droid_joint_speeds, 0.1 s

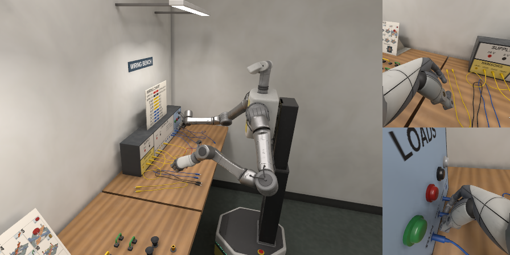R joints 33 31 -22 64 5 -71 128, 772 -480 54, 56 14 -81, -7 -97 -22, 0, tips 18 39 122, 21 60 123, 7 48 68, -11 46 60. L joints -19 53 -1 136 25 -56 85, 482 396 184, 35 -49 -80, -82 -58 0, 13, tips 16 -31 122, 18 -71 123, 6 -47 80, -11 -43 71. Torso joints 805. Base. Camera 106 1569 932, 24 -90 -37, -96 -26 2

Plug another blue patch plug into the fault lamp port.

[0.05, -0.01, -0.01, -0.10, 0.01, 0.05, -0.01, 1.00, 0.005, 0.026, -0.015, 0.004, -0.021, -0.015, 0.000, 0.000, 0.000, 0.000, 0.000, 0.000, 0.00, 0.00, 0.00, 0.00, 0.00, 0.00, 0.00, 0.89, 0.000, 0.000, 0.000, 0.000, 0.000, 0.000, 0.000, 0.000, 0.000, 0.000, 0.000, 0.000, 0.000, 0.000, 0.000, 0.00]
